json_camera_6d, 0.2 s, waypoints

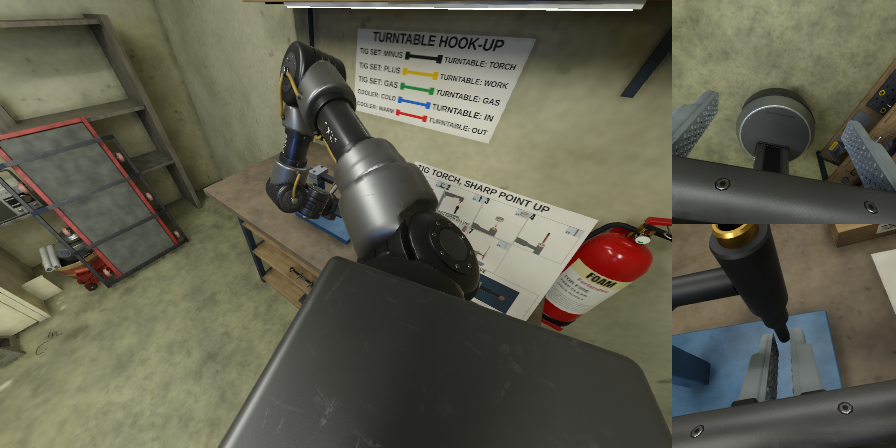R 34 -57 788, 46 1 89, 82 39 -42, 12. L -562 198 286, 0 73 68, 41 -62 67, 110. Base. Head -66 43. Camera 1444, 0 -73 -68
{"right": {"position": [0.034, -0.057, 0.788], "rotation": [0.353, -0.919, -0.177, 0.816, 0.395, -0.423], "gripper": 0.012}, "left": {"position": [-0.562, 0.198, 0.286], "rotation": [-0.913, -0.279, 0.297, 0.407, -0.624, 0.667], "gripper": 0.110}, "base": [0.000, 0.000, 0.000], "head": [-1.151, 0.752]}

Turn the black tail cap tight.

{"right": {"position": [0.044, -0.072, 0.805], "rotation": [0.354, -0.919, -0.174, 0.817, 0.395, -0.421], "gripper": 0.012}, "left": {"position": [-0.561, 0.197, 0.287], "rotation": [-0.913, -0.279, 0.297, 0.408, -0.622, 0.668], "gripper": 0.110}, "base": [0.000, 0.000, 0.000], "head": [-1.148, 0.751]}
